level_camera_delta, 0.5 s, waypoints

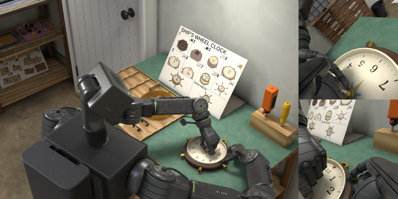R 309 1221 1152, -60 74 30, 44 -1 90, 41, tips 17 3 104, 15 75 106, 5 37 61, -8 34 54, -18 33 49. L 232 1236 1187, 1 100 0, -53 0 85, 9, tips 14 -24 90, 15 -55 91, 6 -37 55, -8 -33 51, -18 -33 46. Base. Camera 2054, 0 63 78, 100 1 0

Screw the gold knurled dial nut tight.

R499507500499500500498t495501500i497500500m500500500r500500501l501500501 L501501502501476501501t500501500i500499500m500500505r500500502l500500502
